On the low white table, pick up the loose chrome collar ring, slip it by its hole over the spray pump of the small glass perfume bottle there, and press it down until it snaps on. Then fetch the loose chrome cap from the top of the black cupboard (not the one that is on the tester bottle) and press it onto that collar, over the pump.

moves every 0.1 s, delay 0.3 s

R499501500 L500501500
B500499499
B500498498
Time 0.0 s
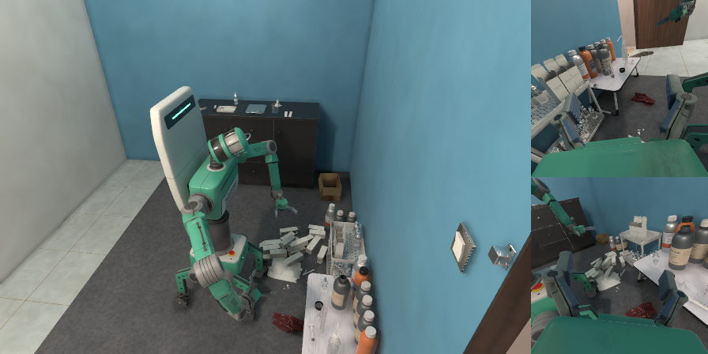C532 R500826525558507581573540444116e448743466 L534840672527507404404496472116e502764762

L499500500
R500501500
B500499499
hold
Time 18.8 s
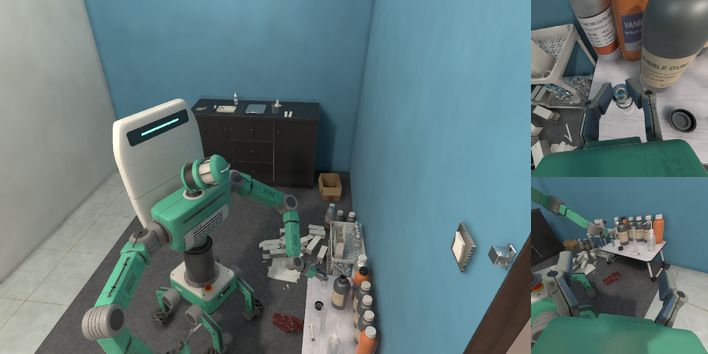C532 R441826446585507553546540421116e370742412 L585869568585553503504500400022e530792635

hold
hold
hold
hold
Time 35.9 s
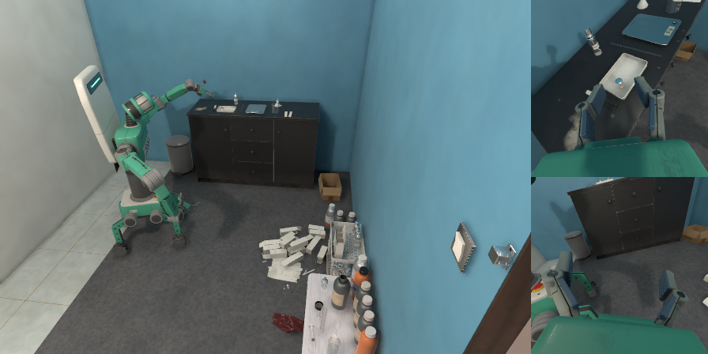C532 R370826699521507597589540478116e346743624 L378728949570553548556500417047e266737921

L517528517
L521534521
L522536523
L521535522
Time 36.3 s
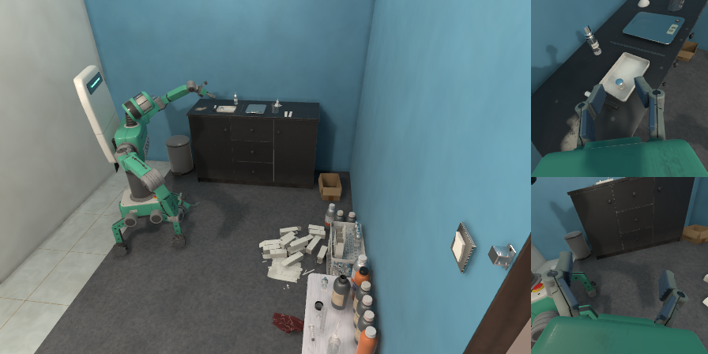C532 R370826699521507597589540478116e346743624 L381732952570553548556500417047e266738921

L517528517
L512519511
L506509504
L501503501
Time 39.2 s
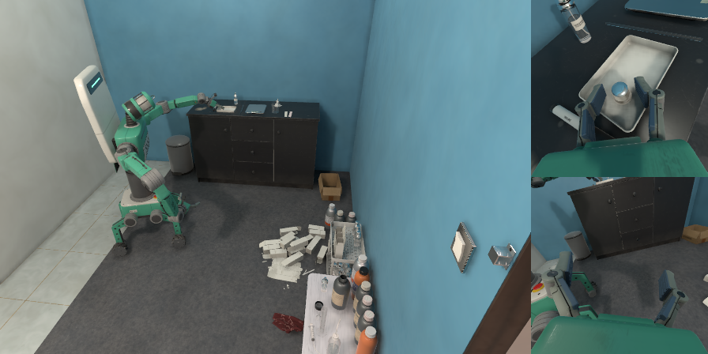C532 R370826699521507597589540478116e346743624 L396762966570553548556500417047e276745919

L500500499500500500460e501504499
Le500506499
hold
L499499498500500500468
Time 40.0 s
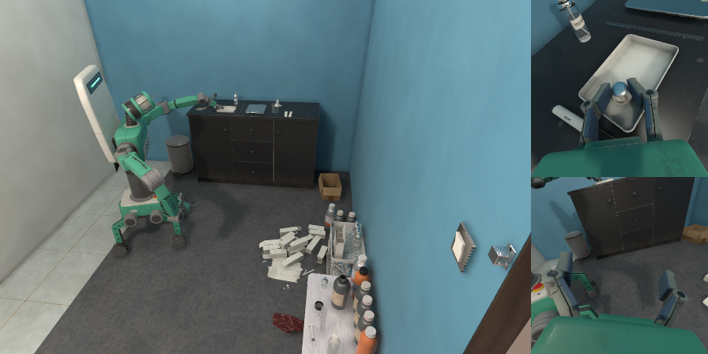C532 R370826699521507597589540478116e346743624 L396762965570554548556500417026e277746919

hold
L499488498
L497476497
L492463493
L485458490
L475463484
L469473479
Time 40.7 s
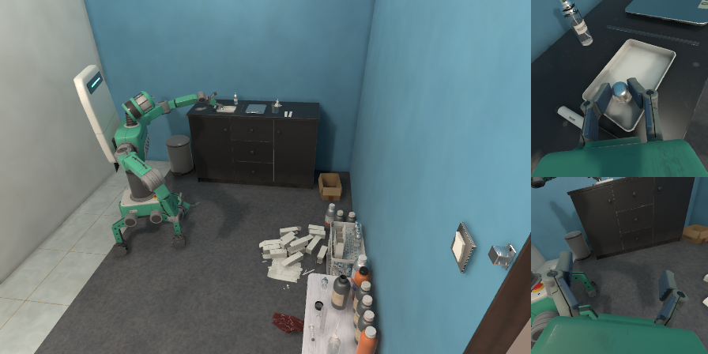C532 R370826699521507597589540478116e346743624 L395757965570554547556500417026e277744919

L471485480
L479491485
L489497491
L496500496
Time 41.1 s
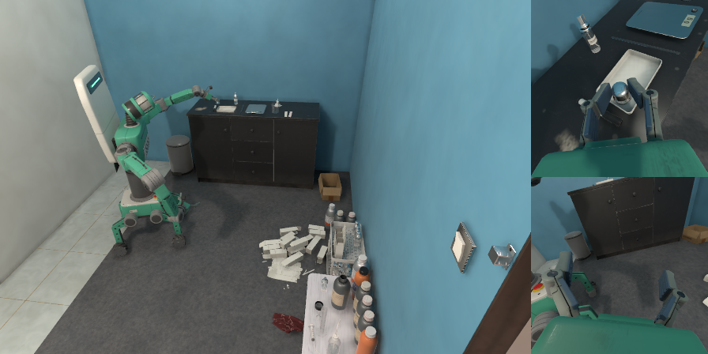C532 R370826699521507597589540478116e346743624 L386743959570553548557500418026e270740921

hold
hold
hold
hold
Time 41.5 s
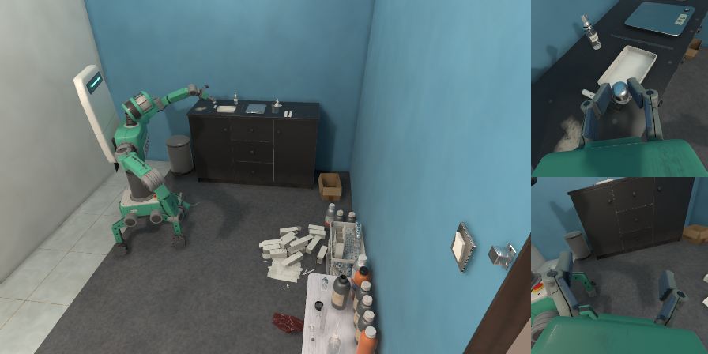C532 R370826699521507597589540478116e346743624 L381740955570554548556500417026e264740922

B501499499
B504498497
B509495493
B514492489
B519489485
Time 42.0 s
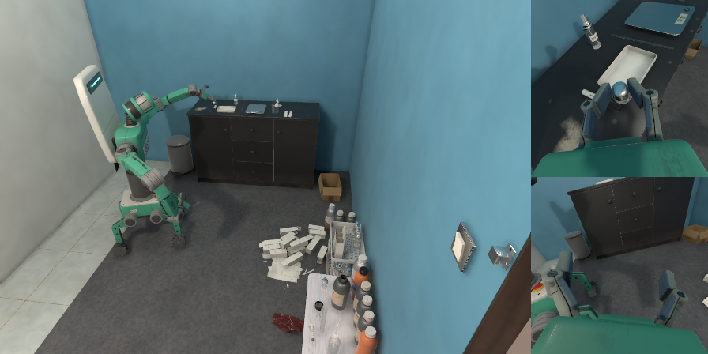C532 R370826698521507597589540478116e346743624 L381740955570554547556500417026e265740921

B523487482
B527484478
B531482474
B536479470
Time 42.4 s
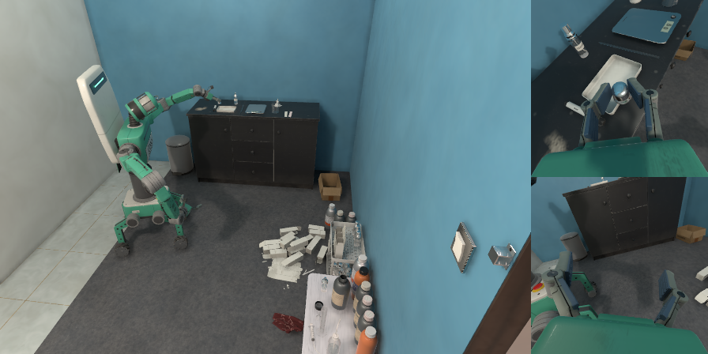C532 R375826692525507597588540474116e348743620 L395740948571554545553500415026e275740919

B540476467
B543473464
B547471461
B550469459
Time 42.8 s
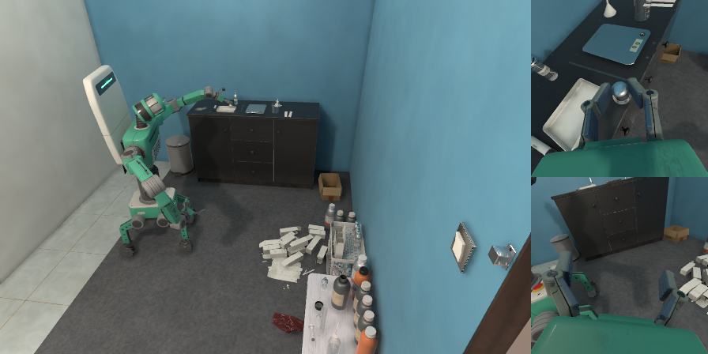C532 R385826679532507594586540468116e351743609 L424740933575554539547500412026e300740914

B554467456
B556466454
B559464452
B560463450
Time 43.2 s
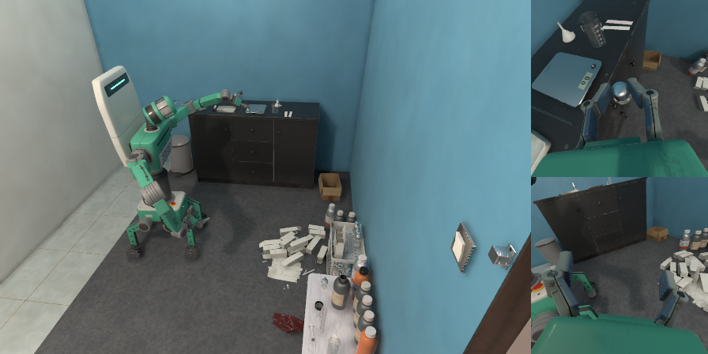C532 R396826657543507590581540458116e355743592 L465741905579554530536500407026e338740901

B562461448
B564460447
B566459446
B566459445
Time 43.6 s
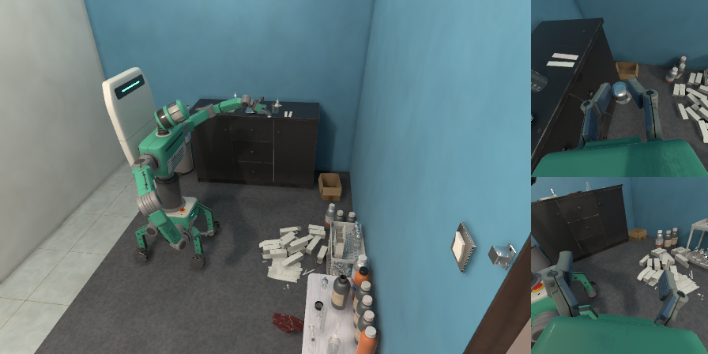C532 R407826629555507583575540447116e357743571 L510741865582554519523500403026e383740879

B566458445
B566458445
B567458445
B566459445
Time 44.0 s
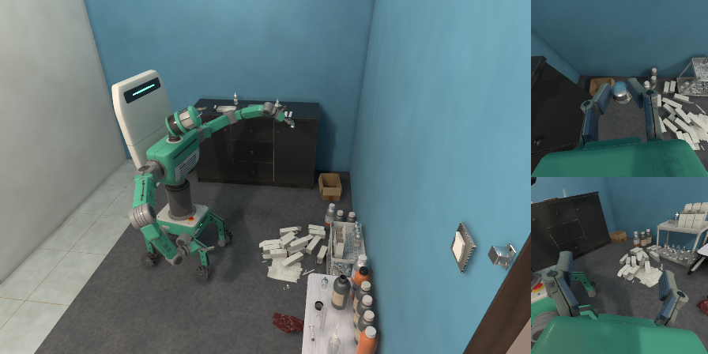C532 R415826596567507574566540436116e357743547 L553740813584554506507500400026e429740847

B565460446
B564460447
B563461448
B561462449
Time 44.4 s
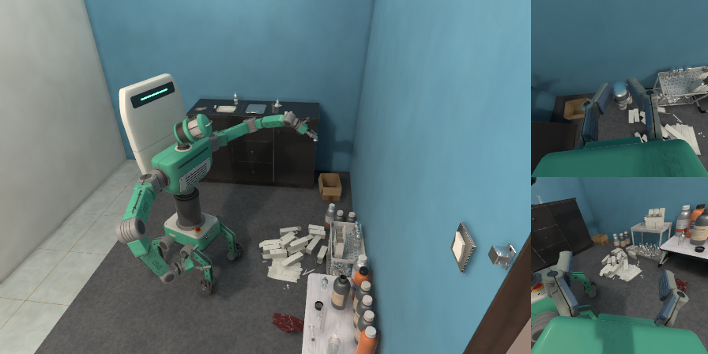C532 R417826562578507562555540427116e352743523 L588740754584554493491500400026e471740808

B558464451
L498499501500500499500 B556466454
B553468456
B550469458
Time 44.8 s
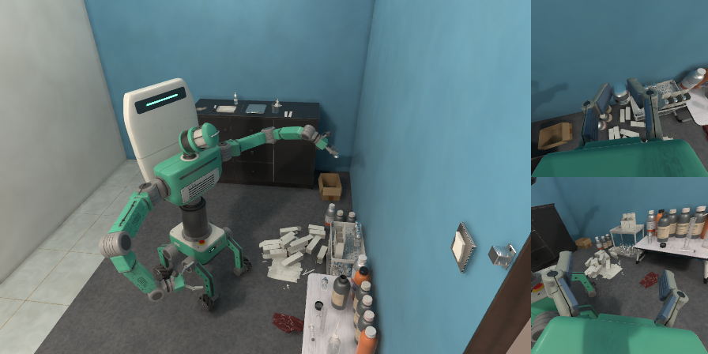C532 R414826530586507550543540419116e344743501 L612740695582554480477500403026e505740765

B547471461
B544473464
B540476467
B536479471
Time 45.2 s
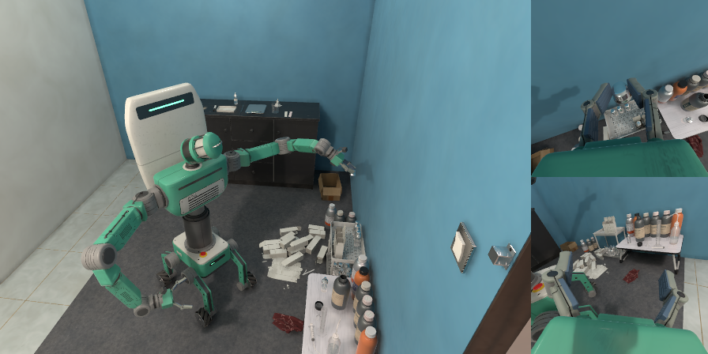C532 R408826504592507538533540414116e334742483 L625740642579553470465500406026e528740724

B532482474
B528484477
B523486481
B519489485
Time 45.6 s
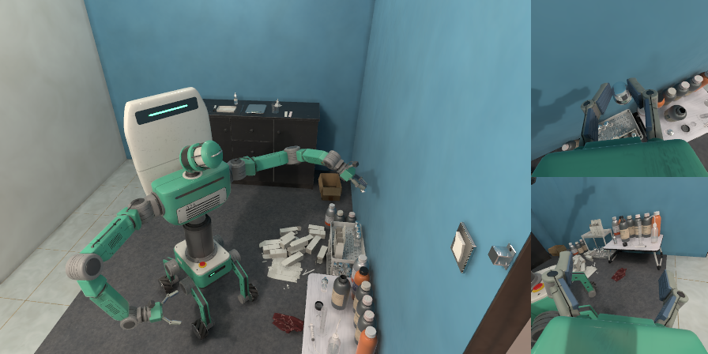C532 R402826485595507530525540412116e326742471 L630740603576553463456500410026e541740692

B514492489
B509495492
hold
hold
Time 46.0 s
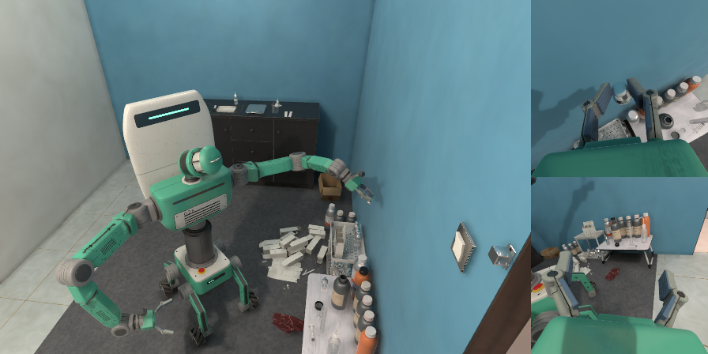C532 R397826475597507525520540411116e320742464 L631740581574553459452500412026e548740672

hold
hold
hold
hold
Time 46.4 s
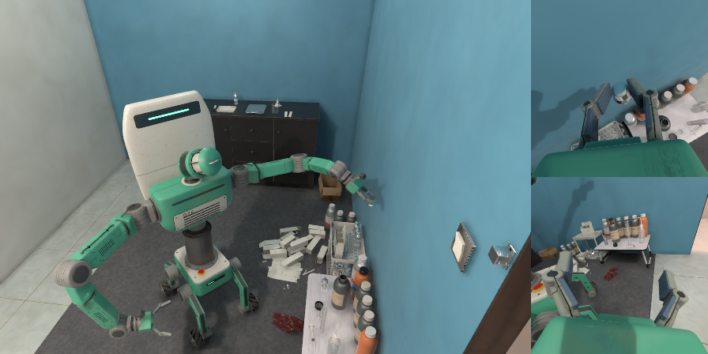C532 R396826473597507524519540410116e319742462 L631740577574553458451500413026e550740668

L493509501
L485519502
L477531503
L472538503
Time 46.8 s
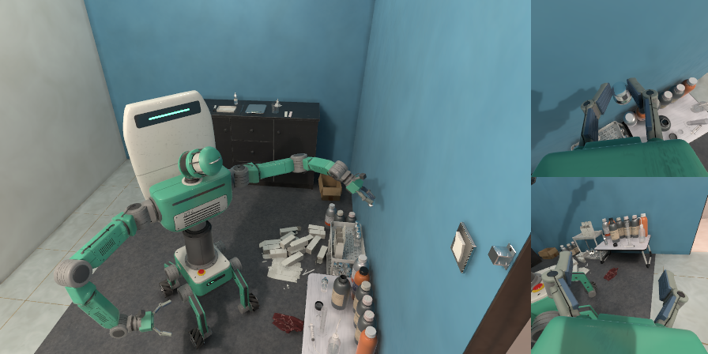C532 R397826473597507524519540410116e319742463 L632740577574553458451500413026e550740668

L468544503
L467546503
L466547503
L466548503
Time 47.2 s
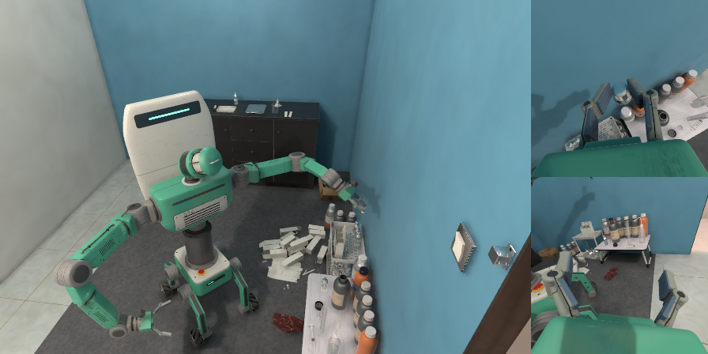C532 R396826473597507524519540410116e319742462 L622754578574553458451500413026e547742675

L466547503
L467547503
L466547503500499501500
L466547503
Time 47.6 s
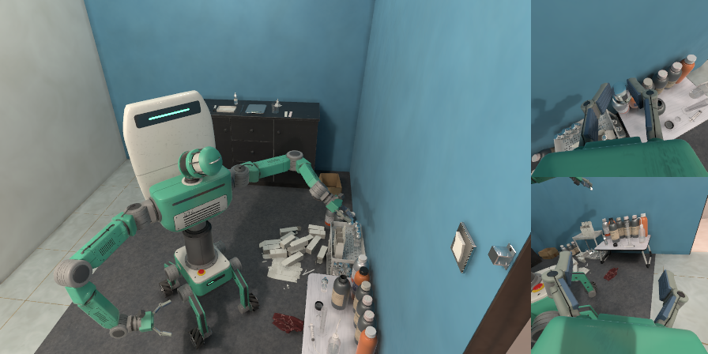C532 R396826473597507524519540410116e319742462 L608773579574553458451500413026e543744682

L467547503
L467548503
L467548503
L468548503
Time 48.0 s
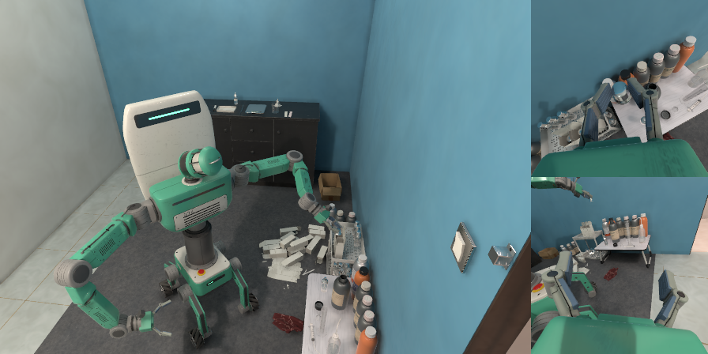C532 R396826473597507524519540410116e319742462 L594792580574553459452500412026e542746684

L471550502
L476552502e505521485
L481554501
L486556501
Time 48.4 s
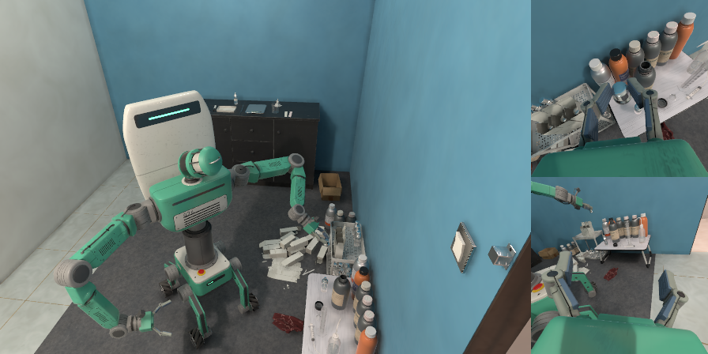C532 R396826473597507524519540410116e319742462 L581812581574553459452500412026e543750682

L491556498
L496557498
L500554498
L503548498
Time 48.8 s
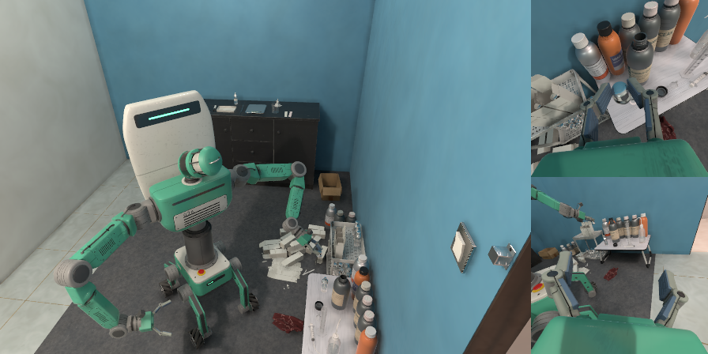C532 R396826473597507524519540410116e319742462 L574834581574553459452500412026e546759674

L504538498
L503527499
L501514499
hold
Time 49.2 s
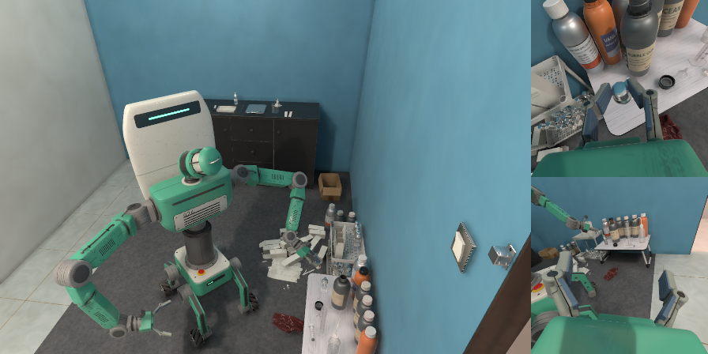C532 R396826473597507524519540410116e319742462 L574856580574553459452500413026e547770665

hold
L500500501
hold
hold
L501501501
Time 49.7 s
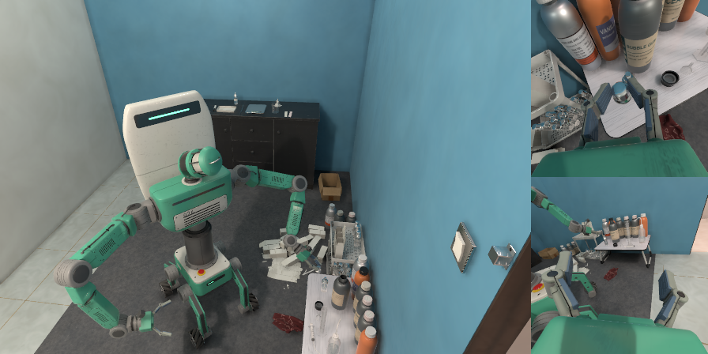C532 R396826473597507524519540410116e319742462 L575861579574553459452500413026e546774661

hold
L501501501
hold
hold
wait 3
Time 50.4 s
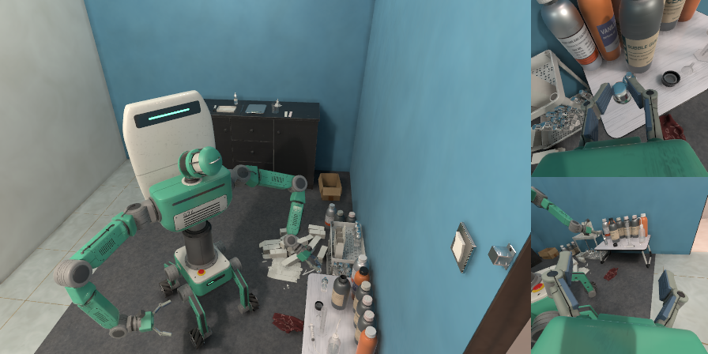C532 R396826473597507524519540410116e319742462 L576861580574553459452500413026e546774661

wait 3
L506501492
L513502484
L518502479
L517503479e501507485
L513506484
L508509490
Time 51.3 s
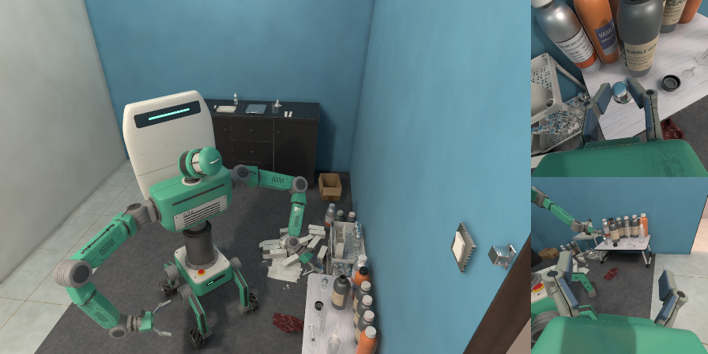C532 R396826473597507524519540410116e319742462 L580861574574553459452500413026e547775657

L504511496
L501512499
L500509500
hold
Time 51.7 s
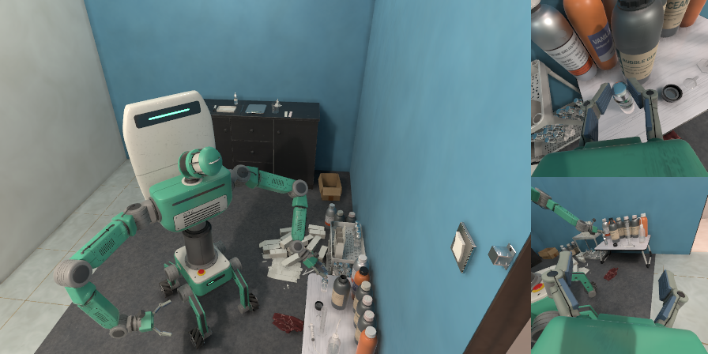C532 R396826473597507524519540410116e319742462 L584864569574553459452500413026e547777654

hold
hold
L500500501
hold
hold
